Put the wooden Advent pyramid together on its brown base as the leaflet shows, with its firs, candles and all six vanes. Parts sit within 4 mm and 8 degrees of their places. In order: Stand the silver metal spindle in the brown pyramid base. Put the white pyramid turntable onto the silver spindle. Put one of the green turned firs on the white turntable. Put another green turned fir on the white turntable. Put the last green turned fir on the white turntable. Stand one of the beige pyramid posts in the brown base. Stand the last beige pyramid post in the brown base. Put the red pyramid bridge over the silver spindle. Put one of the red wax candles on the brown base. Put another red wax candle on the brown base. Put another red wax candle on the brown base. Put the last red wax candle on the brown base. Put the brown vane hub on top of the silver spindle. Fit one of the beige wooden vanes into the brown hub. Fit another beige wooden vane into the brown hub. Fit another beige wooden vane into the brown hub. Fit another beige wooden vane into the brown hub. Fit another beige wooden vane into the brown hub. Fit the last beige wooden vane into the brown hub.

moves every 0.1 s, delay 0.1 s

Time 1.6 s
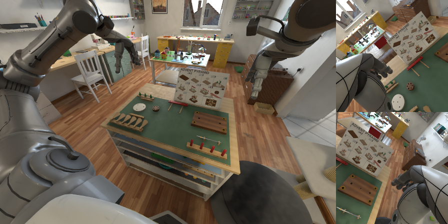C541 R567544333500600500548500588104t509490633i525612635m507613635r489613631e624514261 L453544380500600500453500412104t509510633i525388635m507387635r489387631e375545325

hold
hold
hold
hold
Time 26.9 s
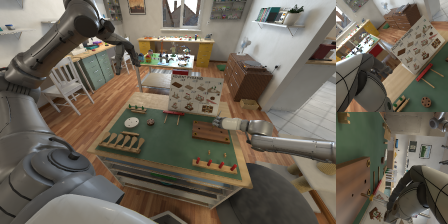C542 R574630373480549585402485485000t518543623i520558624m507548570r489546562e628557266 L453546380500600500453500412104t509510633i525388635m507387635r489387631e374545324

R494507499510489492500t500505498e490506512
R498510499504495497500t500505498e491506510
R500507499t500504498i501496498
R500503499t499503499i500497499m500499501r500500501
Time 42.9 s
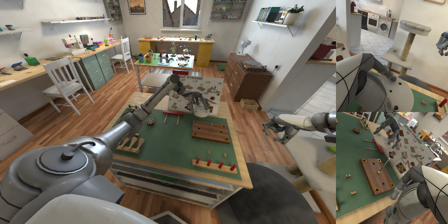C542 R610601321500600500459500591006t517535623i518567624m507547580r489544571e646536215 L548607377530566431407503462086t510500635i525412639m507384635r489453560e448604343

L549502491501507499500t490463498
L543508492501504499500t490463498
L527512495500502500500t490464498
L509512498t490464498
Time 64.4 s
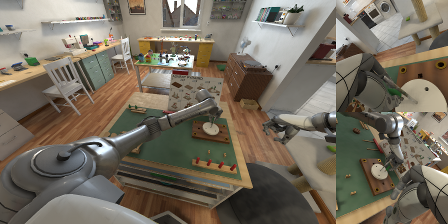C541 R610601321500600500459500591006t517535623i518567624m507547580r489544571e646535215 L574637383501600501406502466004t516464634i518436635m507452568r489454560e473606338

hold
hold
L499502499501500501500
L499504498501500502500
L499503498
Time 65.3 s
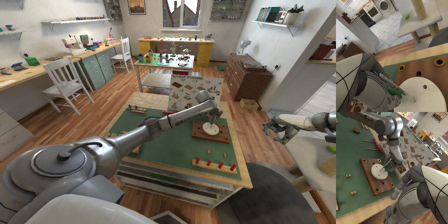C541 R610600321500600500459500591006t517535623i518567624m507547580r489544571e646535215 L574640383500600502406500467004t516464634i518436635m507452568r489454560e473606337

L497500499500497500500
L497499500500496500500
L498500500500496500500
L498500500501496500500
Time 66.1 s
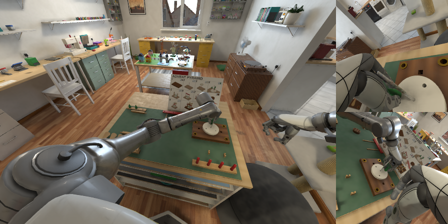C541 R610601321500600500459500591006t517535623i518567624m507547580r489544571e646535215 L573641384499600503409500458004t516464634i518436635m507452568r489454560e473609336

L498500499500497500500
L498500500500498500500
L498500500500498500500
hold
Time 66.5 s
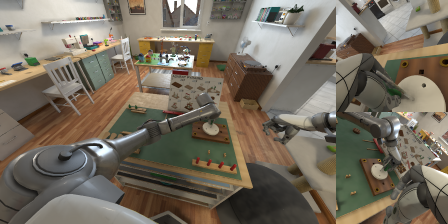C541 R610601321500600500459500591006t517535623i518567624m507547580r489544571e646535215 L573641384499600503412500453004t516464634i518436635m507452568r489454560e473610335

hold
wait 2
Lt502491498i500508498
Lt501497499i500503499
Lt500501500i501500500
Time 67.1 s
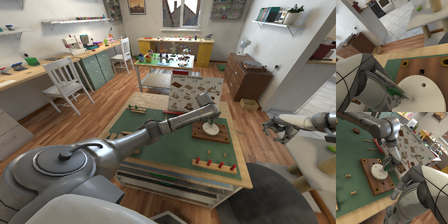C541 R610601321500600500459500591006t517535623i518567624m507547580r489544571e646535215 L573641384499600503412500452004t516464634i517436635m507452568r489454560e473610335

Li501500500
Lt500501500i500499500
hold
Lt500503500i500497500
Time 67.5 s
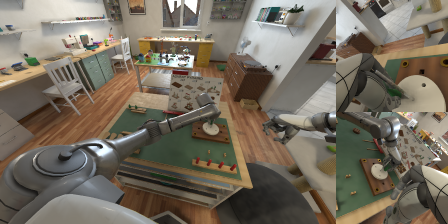C541 R610601321500600500459500591006t517535623i518567624m507547580r489544571e646535215 L573641384499600503412500452007t516466634i518434636m507452568r489454560e473610335

Lt499505500i499494500m500501503r500501503
Lm500500505r500501506
Lm500503506r500501506
L499498499m500501507r500501506
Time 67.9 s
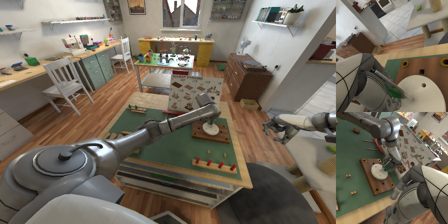C541 R610600321500600500459500591006t517535623i518567624m507547580r489544571e646535215 L573641384499600503412500452013t515470634i517429636m507452570r489455563e473610335

L499491499m500499505r500501505
L497483500m500499504r500501504
L491474502r500501503
L482469506501499500500m500500502
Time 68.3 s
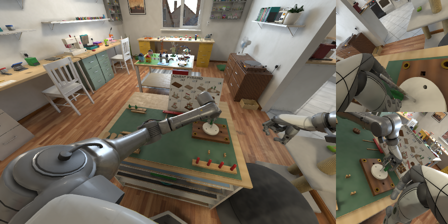C541 R610601321500600500459500591006t517535623i518567624m507547580r489544571e646535215 L573638384499600503412500452015t515471634i517427636m507453577r489456570e473609336

L467473512501499501500m500500502
L455481516501500501500
L449488518502500502500
L447491519503499502500
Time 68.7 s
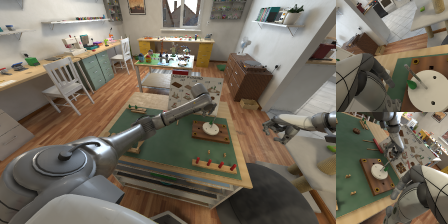C541 R610601321500600501459500591006t517535623i518567624m507547580r489544571e646535215 L560627388498600505412501452015t515471634i517427636m507453580r489457571e464607340

L447494519502499502500
L448495519502500502500
L448496518503500502500
L448497518503499502500
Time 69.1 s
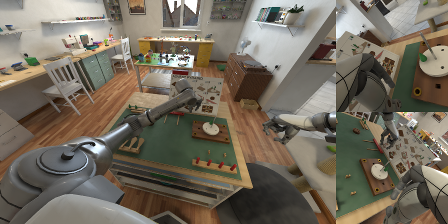C541 R610600321500600501459500591006t517535623i518567624m507547580r489544571e646535215 L539625397496600509413501451015t515471634i517427636m507453580r489457571e447606342

L447498519502499502500
L448499519502500502500
L448500518503500502500
L449500518503499502500
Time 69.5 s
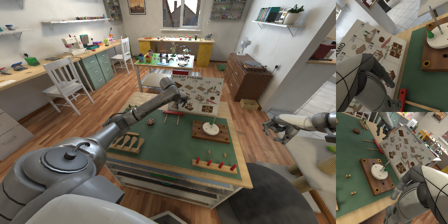C541 R610600321500600501459500591006t517535623i518567624m507547580r489544571e646535215 L517624406493599513413501450015t515471634i517427636m507453580r489457571e430605341

L448500518503499502500
L448501518503499502500
L449502518503499502500
L449503519503500502500
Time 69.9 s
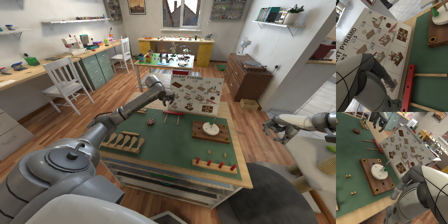C541 R610600321500600500459500591006t517535623i518567624m507547580r489544571e646535215 L495624414491598518414501450015t515471634i517427636m507453580r489457571e415602338

L449504518503500502500
L448504518503499502500
L449504518503499502500
L450505518503499502500
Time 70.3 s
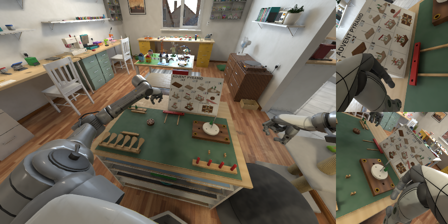C541 R610600321500600500459500591006t517535623i518567624m507547580r489544571e646535215 L473626423488597522414501449015t515471634i517427636m507453580r489457571e403598334

L449506518503499502500
L449508518503499502500
L450509517504499502500
L451511517504500502500
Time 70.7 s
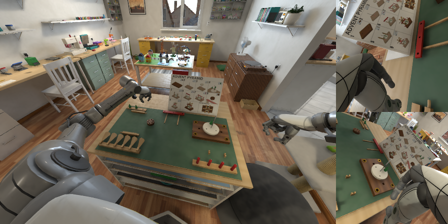C541 R610600321500600500459500591006t517535623i518567624m507547580r489544571e646535215 L451629431486596525414501448015t515471634i517427636m507453580r489457571e395594331

L454514516
L459517514502499501500
L474517509
L489515503
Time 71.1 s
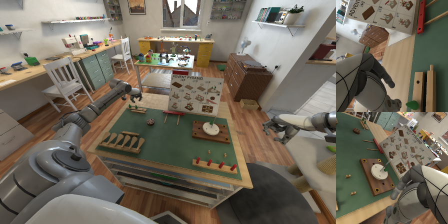C541 R610600321500600500459500591006t517535623i518567624m507547580r489544571e647535215 L432636439484594529415501448015t515471634i517427636m507453580r489457571e392593330

L498507499
L501501498500500501500
hold
hold
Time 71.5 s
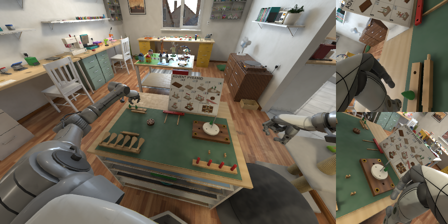C541 R610600321500600500459500591006t517535623i518567624m507547580r489544571e646535215 L429640440483594529415501448015t515471634i517427636m507453580r489457571e393594330

hold
hold
L501498498
L502498498
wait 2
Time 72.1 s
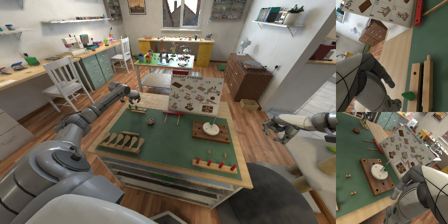C541 R610600321500600500459500591006t517535623i518567624m507547580r489544571e646535215 L429640440483594529415501448015t515471634i517427636m507453580r489457571e393594330

L500504498501500500500
L500510498
L500517498
L500521498501500500500
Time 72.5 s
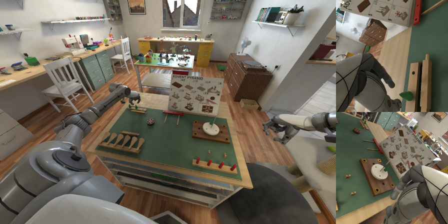C541 R610600321500600500459500591006t517535623i518567624m507547580r489544571e646535215 L429642440483594530415501448015t515471634i517427636m507453580r489457571e393595329

L501519499
L500513499
L500506498
L500502498
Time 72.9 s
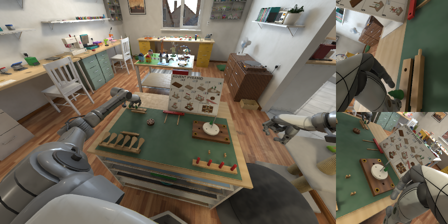C542 R610600321500600500459500591006t517535623i518567624m507547580r489544571e646535215 L429650440483594530415502448015t515471634i517427636m507453580r489457571e395598329

hold
L500498499t500499500i500502500
Lt501496501i500505500
Li500505500
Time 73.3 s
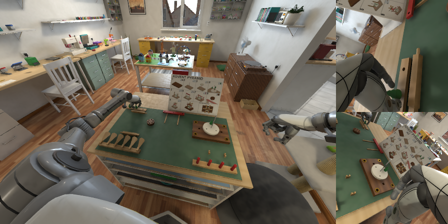C541 R610600321500600500459500591006t517535623i518567624m507547580r489544571e646535215 L429651440483594531415502448014t515471634i517428636m507453580r489457571e395599328

Lt501496500i500506500
Lt501494500i500506500
Li501506500
Lt500499499i500502499
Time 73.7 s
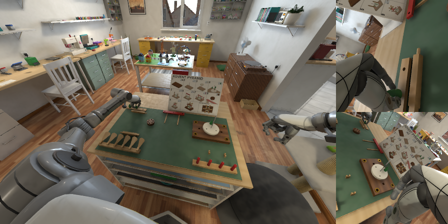C541 R610600321500600500459500591006t517535623i518567624m507547580r489544571e646535215 L429651440483594531415502448006t516466634i517434636m507453580r489457571e395599328

Lt500495498i501507498m500500499r500500499
Lt501490496i502511496m500500497r500500497
Lt501486496i502513496
L500498499t501487496m500500496r500500497
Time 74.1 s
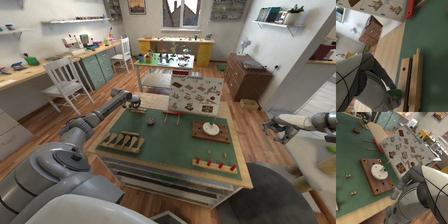C541 R610600321500600500459500591006t517535623i518567624m507547580r489544571e646535215 L429651440483594531415502448005t516465634i517436636m507453579r489457570e395599328

L500493499t501487497m500500497r500500497
L500487498t501487497m500500497r500500497
L500483498t501487497m500500497r500500497
L501485499t501487496m500500497r500499497
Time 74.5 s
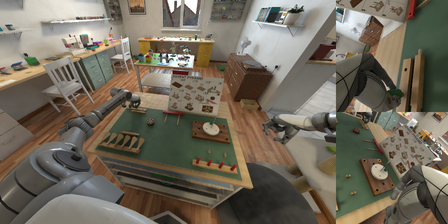C542 R610600321500600500459500591006t517535623i518567624m507547580r489544571e646535215 L429649440483594531415502448004t516465634i517436636m507453575r489457566e394598328

L501490499t501487496m500500497r500499497
Lt501487496m500500497r500499497
Lt501488496i502513495m500500497
Lt501488496m500499497r500499498
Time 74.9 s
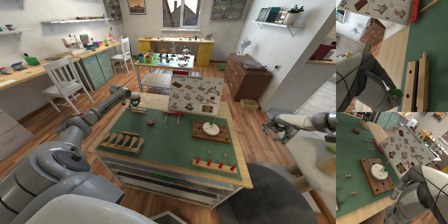C541 R610600321500600500459500591006t517535623i518567624m507547580r489544571e646535215 L429645440483594531415502448004t516464634i517436636m507453571r489456562e393596329

L500498498t501488496
L504493497500501499500t501487496i502512496r500498499
L510488494500502499500t501487496
L522484488500504500500t501487496
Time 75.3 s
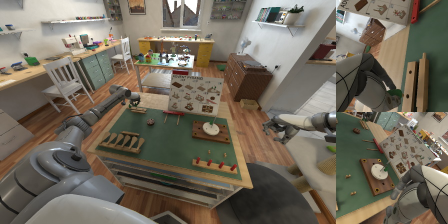C542 R610600321500600500459500591006t517535623i518567624m507547580r489544571e647535215 L430644439484594531414502448005t516465634i517437635m507452568r489454560e393596329

L534482481500507500500t501487496
L542482477500512500500t501487496e503502501
L545484475499516500500t501487496
L547486475499517499500t501487496
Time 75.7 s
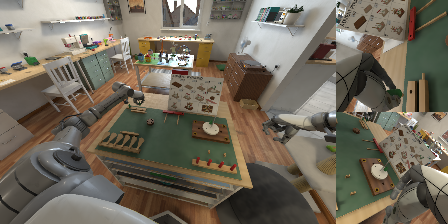C541 R610600321500600500459500591006t517535623i518567624m507547580r489544571e647535215 L443637433487594532409502458004t516465634i517437635m507452568r489453560e392596328

L548487475499517499500t501487496
L548489475499517499500t501487496
L547490475499517499500t501487496
L547491475499518499500t501487496
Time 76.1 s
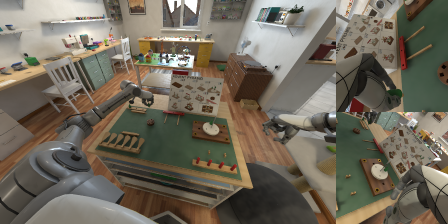C541 R610601322500600500459500591006t517535623i518567624m507547580r489544571e646535215 L463632422495594534402502481004t516465634i517437635m507452568r489453560e394596330

L548491475499518499500t501487496
L548492475498517499500t501487496
L548493475498517499500t501487496
L548493475499518499500t501487496
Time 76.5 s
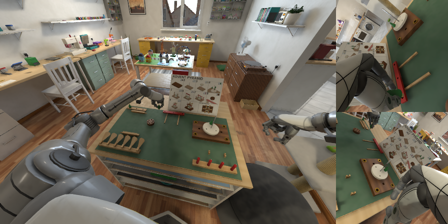C541 R610601321500600500459500591006t517535623i518567624m507547580r489544571e646535215 L483629412504594533400502506004t516465634i517437635m507452568r489453560e401596334

L548494475499518499500t501487496
L547495475499517499500t501487496
L547496475499516499500t501487496
L548496475499517499500t501487496
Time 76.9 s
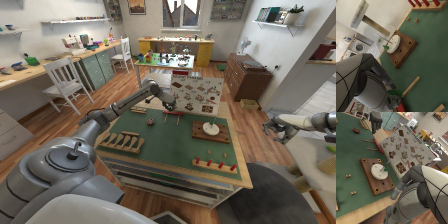C541 R610601321500600500459500591006t517535623i518567624m507547580r489544571e646535215 L504627401513595530405503532004t516465634i517437635m507452568r489453560e412597340

L548496476499517499500t501487496
L547498476499517499500t501487496
L547499475500517499500t501487496
L547500475500517499500t501487496
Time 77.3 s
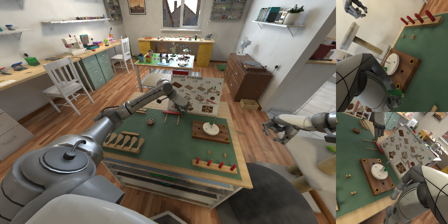C541 R610601321500600500459500591006t517535623i518567624m507547580r489544571e646535215 L525627391521595524416505554004t516465634i517437635m507452568r489453560e426597345

L547501476499517499500t501487496
L548503476499516499500t501487496
L547506476500515500500t501487496
L544510477500512500500t501487496
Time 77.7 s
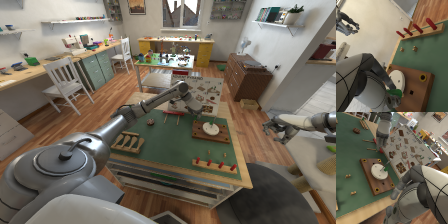C541 R610601321500600500459500591006t517535623i518567624m507547580r489544571e646535215 L546628380527595517432506573004t516465634i517437635m507452568r489453560e445597348

L537513480500509499500t501487496
L523514487t501487496
L508512494500501500500t501487496
L500508498t501487496
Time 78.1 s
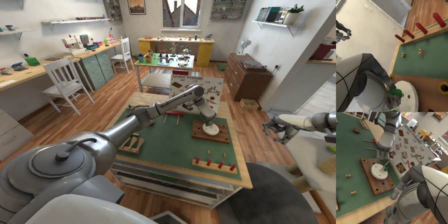C541 R610601321500600500459500591006t517535623i518567624m507547580r489544571e646535215 L561633372529595513443506582004t516465634i517437635m507452568r489453560e459597346

L498504500t501487496
Lt501487496
Lt501487496
Lt501487496
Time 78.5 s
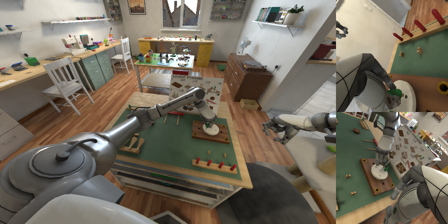C541 R610601321500600500459500591006t517535623i518567624m507547580r489544571e646535215 L562636371529595513443506582004t516465634i517437635m507452568r489453560e460598346

Lt501487496
Lt501487496
Lt501487496
L498499499
L497499500
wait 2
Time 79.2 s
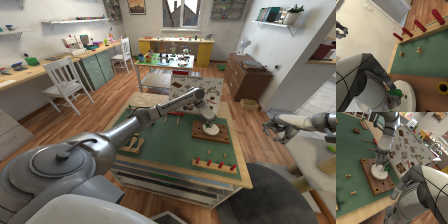C541 R610601321500600500459500591006t517535623i518567624m507547580r489544571e646535215 L562636372529595513443506582004t516465634i517437635m507452568r489453560e460598346

hold
L500503500500500499500
L500507500
L500506500
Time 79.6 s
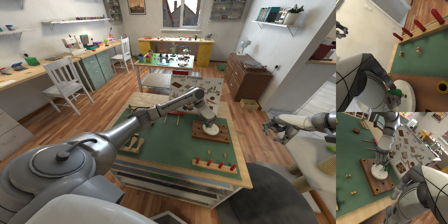C541 R610601321500600500459500591006t517535623i518567624m507547580r489544571e646535215 L562637372529595513443506582004t516465634i517437635m507452568r489453560e460599346

L500503500
L499502499
L499503499
L499504499
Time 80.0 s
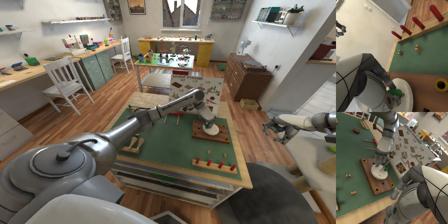C541 R610601321500600500459500591006t517535623i518567624m507547580r489544571e646535215 L562639372529595513443507582004t516465634i517437635m507452568r489453560e460599345

L498504499
L498502499
hold
hold
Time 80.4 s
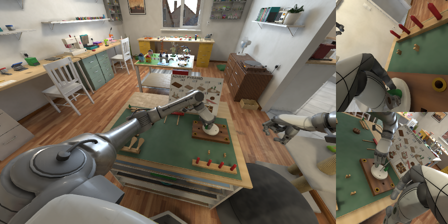C541 R610601321500600500459500591006t517535623i518567624m507547580r489544571e646535215 L562641372529595513443507582004t516465634i517437635m507452568r489453560e460600345

Lt501493498i501506498
Lt500501500i500501500
Li500499500
hold
Lt500501500i500499500
Li500499500
Lt499505500i499495500m500500501
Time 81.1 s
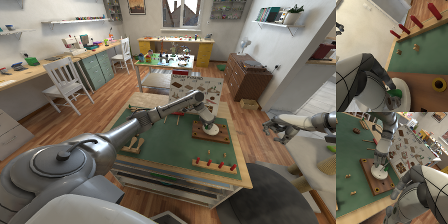C541 R610601321500600500459500591006t517535623i518567624m507547580r489544571e646535215 L562641372529595513443507582008t516467634i517434636m507452568r489453560e460600345

Lt499505500i499493500m500501505r500502505
Lr500503507
Lt500501500m499501508r500503507
Lr500501506
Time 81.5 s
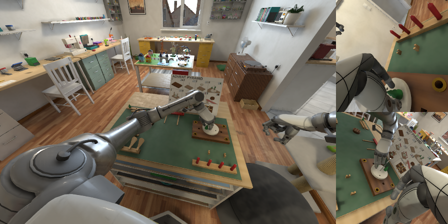C541 R610601321500600500459500591006t517535623i518567624m507547580r489544571e646535215 L562641372529595513443507582015t515472634i516428636m507453573r489456566e460600345

Lm499500505
L498496499r500500503
L496489498m500500502
L490480498m500500502
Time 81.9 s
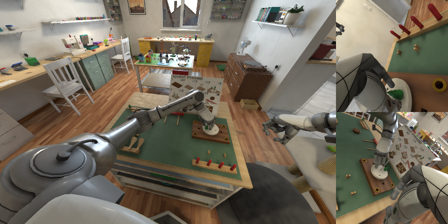C541 R610601321500600500459500591006t517535623i518567624m507547580r489544571e646535215 L561640372529595513443507582015t515472634i516427636m506453578r489457571e460600345

L481472500501499500500
L470472506501497500500
L459480513501494499500
L452487518501492499500
